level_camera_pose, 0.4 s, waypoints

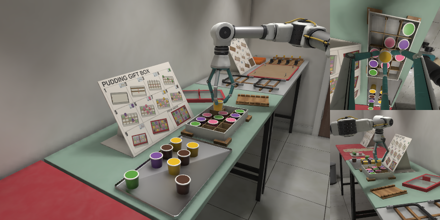R 222 371 1028, -3 100 -6, 57 -3 -82, 40, tips 0 -25 199, 23 14 199, -23 13 199. Base. Camera 482, -1 37 93, 100 4 0
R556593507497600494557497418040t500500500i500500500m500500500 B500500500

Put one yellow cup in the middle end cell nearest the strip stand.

R571598523495600493543496410025t500506499i490494498m510495498
